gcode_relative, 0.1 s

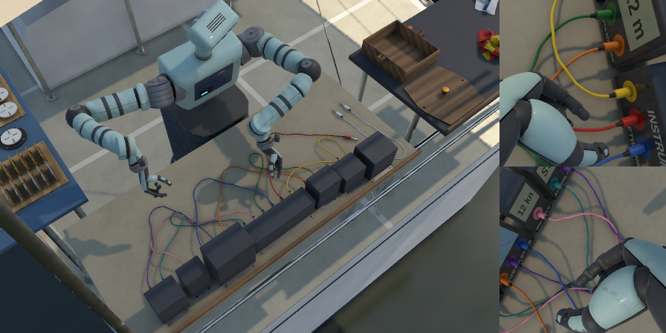R 443 -419 220, 56 66 -50, 18 -68 -71, 18, tips 13 18 105, 13 61 105, 5 36 62. L 578 -38 103, 71 -54 -46, 0 -65 76, 18, tips 13 -18 104, 13 -61 105, 6 -37 62. Base. Camera 1297 -640 1628, -45 30 -84, 60 80 -3

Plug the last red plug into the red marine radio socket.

T1 G91 G1 X0.0 Y0.0 Z0.0 A0.0 B0.0 C0.0 S17.9
T2 G91 G1 X-2.7 Y20.3 Z1.8 A3.0 B0.3 C2.0 S18.3
